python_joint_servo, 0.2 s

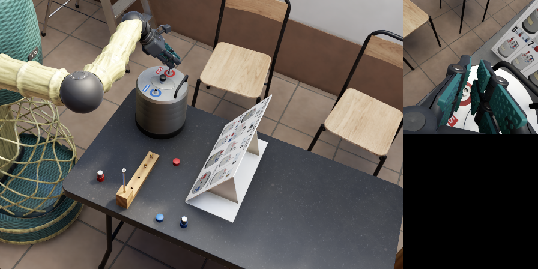R joints 105 13 78 116 57 69 87, 653 230 284, 58 29 -76, 44 -90 0, 12. Torso joints 640. Camera 1081 -1120 1535, -13 64 -76, 94 31 10
arm.servo_j([1.825, 0.222, 1.360, 2.028, 0.998, 1.213, 1.524])
arm.gripper.move(0.012)
torso.move(0.640)

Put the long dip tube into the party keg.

arm.servo_j([1.819, 0.222, 1.356, 2.030, 0.988, 1.212, 1.530])
arm.gripper.move(0.000)
